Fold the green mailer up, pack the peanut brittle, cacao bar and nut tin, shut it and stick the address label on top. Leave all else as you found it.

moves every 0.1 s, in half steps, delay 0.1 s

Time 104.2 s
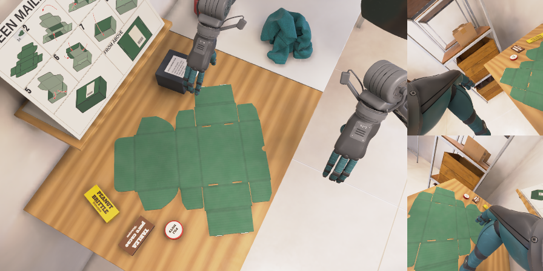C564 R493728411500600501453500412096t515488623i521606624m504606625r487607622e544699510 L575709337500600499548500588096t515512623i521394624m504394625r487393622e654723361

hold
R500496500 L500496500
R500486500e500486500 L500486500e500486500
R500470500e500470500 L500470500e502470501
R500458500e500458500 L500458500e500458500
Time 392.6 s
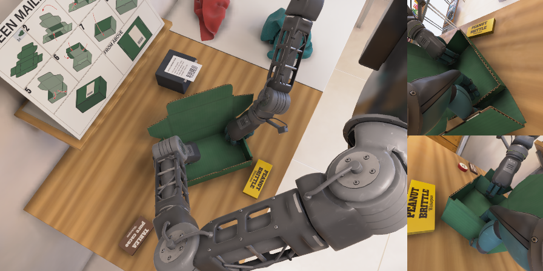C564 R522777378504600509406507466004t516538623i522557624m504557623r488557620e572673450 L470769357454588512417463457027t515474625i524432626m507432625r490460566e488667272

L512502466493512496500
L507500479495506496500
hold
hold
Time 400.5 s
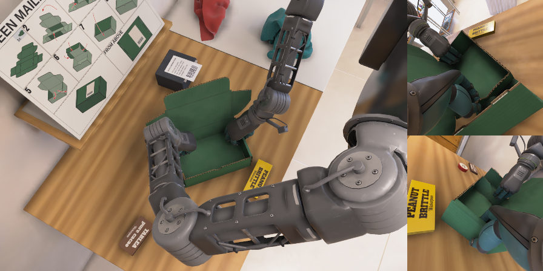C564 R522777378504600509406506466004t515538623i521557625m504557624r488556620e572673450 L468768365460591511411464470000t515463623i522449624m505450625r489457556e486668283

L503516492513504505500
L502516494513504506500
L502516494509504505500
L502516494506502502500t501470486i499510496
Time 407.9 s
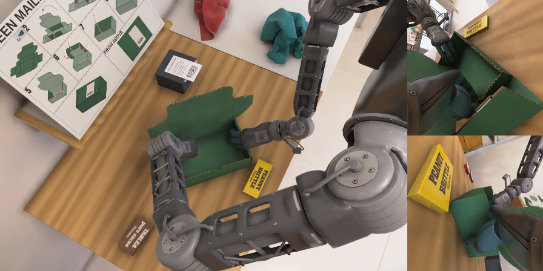C564 R520775379453575546415477452006t526532624i520553623m504554623r488554621e582688439 L469769363458587525411466469000t516464624i519451624m507451625r489457556e488669275

R508530496521500505500
R506530496521500505500
R506530496521498505500
hold
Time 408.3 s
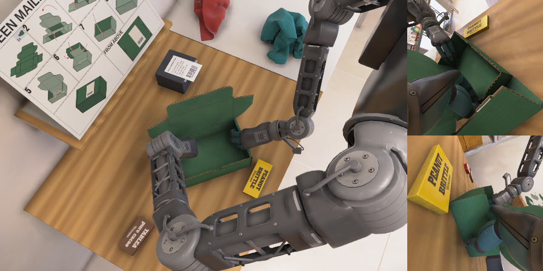C564 R520775379454576546415477453006t525533624i520553623m504554623r488554621e582688440 L469769363458587525411466469000t516464624i519451624m507451625r489457556e488669275

Rt494524491m500500499r500498499
hold
R505530498524502504500
R503528497528506499500i500494498m500499500
R504528495529508495500
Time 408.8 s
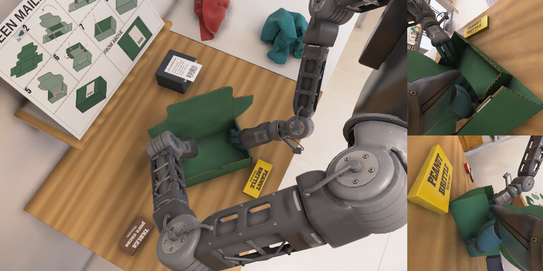C564 R520775379456577547414479453006t524534624i520554623m504555623r487555621e582688440 L469769363458587525411466469000t516464624i519451624m507451625r489457556e488669276

R502530494530512493500t495523491i500493497r501498499
R499530496530514491500
R501528498530514491500
R497530497530514491500
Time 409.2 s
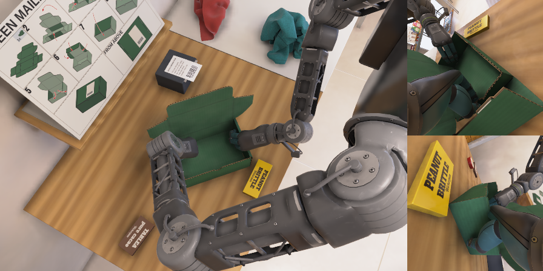C564 R521775379465577553410488458005t520536624i520555624m504556624r488556621e581690437 L469769364458587525411466469000t516464624i519451624m507451625r489457556e488669276

R500530500530514491500t497522491i500490496m500496498
R503530503528512493500m500496499
Rt499523491 Lt503469485
hold
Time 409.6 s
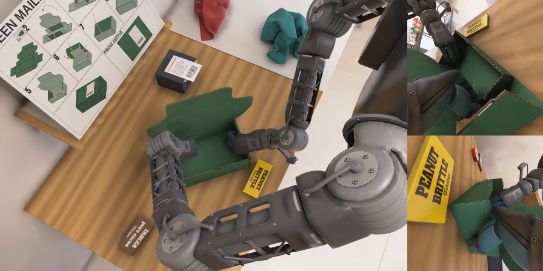C564 R520776378475576560406497465004t519535624i521554624m504555624r488555621e580692432 L468769364457587525411466469000t516464624i519451624m507451625r489457556e488670276

hold
L501506498
Ri499492497 L501502498
L500500500
L499498502
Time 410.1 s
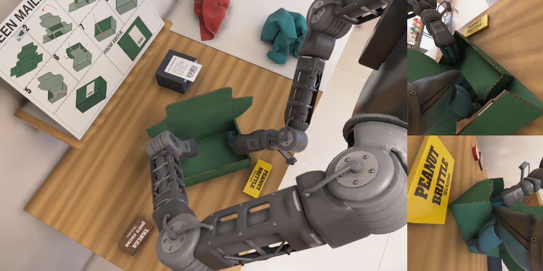C564 R520776378475575561406497466004t519535624i521554624m504555624r488555621e580692431 L468769364458587525411466469000t516464624i519451624m507451625r489457556e488670276

R508528507 Le494492506
R508530509
R508532509
R508534509
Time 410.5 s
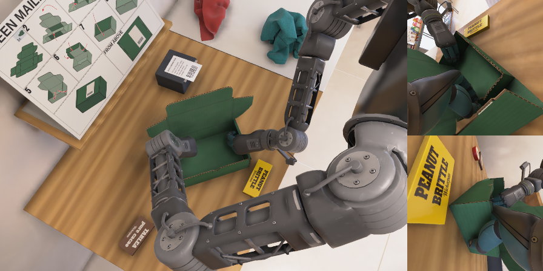C564 R520776378476575561406497466004t518535624i520554624m504554624r488554621e580692431 L468769364458587525411465469000t516464623i519451624m507451625r489457556e487669277

R508534509
R508534509 L499500504
hold
Lt502470486i501512494
Lt501477491i501510495m498510494
R508530509 Lt500492498i500504499m499504498
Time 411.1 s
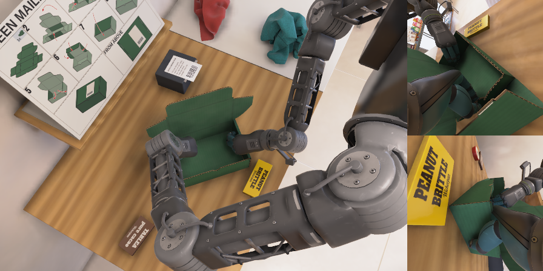C564 R520776378476576561406498466004t517534624i520553624m504554624r488554621e580692431 L468769364458587524411466469000t516464623i520450624m507451625r489457556e487669277

R509528510 Lt499501500i497499500m500499500
R508526509 Lt499503500i498498500m500497500
R508524509 L501498503t499505500i498495500m500494500
L504484501t499509500i500487501m501487501r500502504
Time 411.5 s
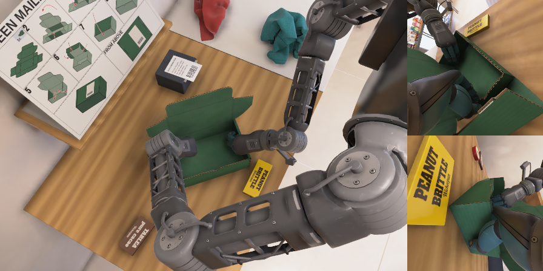C564 R520776378476576561406498466004t517535624i520554624m504554624r488554621e580692431 L468769364457587525411465469002t517466624i520449624m507450625r489457556e487669277

L505470498t499508500i501488501m500488500r500501505
L505462498t499503500i503491501m499490500r500500506
L506462500t499498500m499496500r501501506
L515458505500502494500
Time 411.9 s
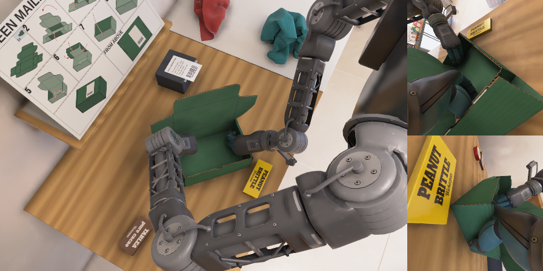C564 R520776378476575562406498466004t517535624i520554624m504554624r488554620e580692430 L468765364457587525412465469021t515474624i520438625m507438625r489458560e486666274

R503518510 L525454507502502488500i502499500r501502504
L542458512503502478500
L557466517504502470500r500500501
L566474525505502466500
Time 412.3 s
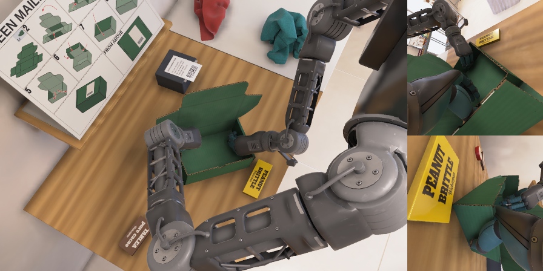C564 R521777378475573563406498465004t516536624i520555624m504554624r488553620e580693430 L475754366465590526409473470021t515472624i523435625m507436625r490460566e485663272

L568480523503502465500
L566490525504504470500
L563500526505504472500e506520521
L559508526504504476500
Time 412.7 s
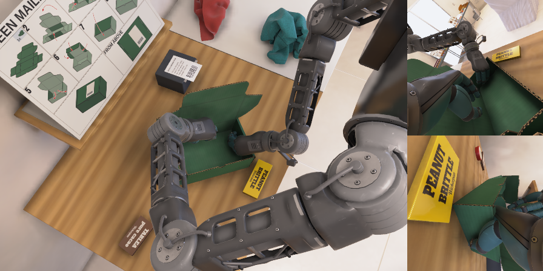C564 R521777378475573563406498465004t517536624i520555624m504554624r488553620e580693430 L488750370485595528405494471021t515472624i524435625m507436625r490460566e487666273

L553514524503504478500
L555518525505504479500
L554520527505504480500
L553520524505504480500
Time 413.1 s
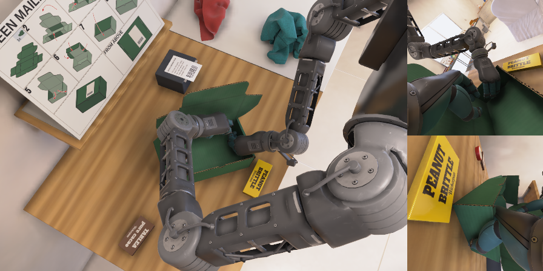C564 R521777378475573563406498465004t517536624i520555624m504554624r488553620e580693430 L501752375503595531404512474021t515472624i524435625m507436625r490460566e489672279

L549516523504504482500
L531510515502502488500
hold
hold
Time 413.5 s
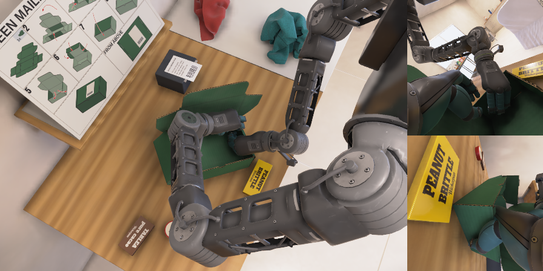C564 R521777378475573563406498465004t517536624i520556624m504554624r488553620e580693430 L513755380518593533406526477021t515472624i524435625m507436625r490460566e493678284

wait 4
L501502498
hold
hold
hold
L509502505492498506500
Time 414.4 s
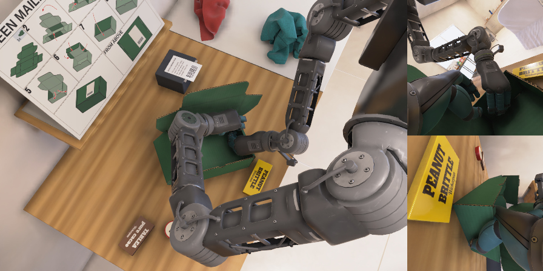C564 R520777378475573563406498465004t517536624i520556624m504554624r488553620e580693430 L513756380518593533406526477021t515472624i524435625m507436625r490460566e493678284

L517506512485496512500
L517510512488496511500e490490518
L509514503e496496511
L504514499
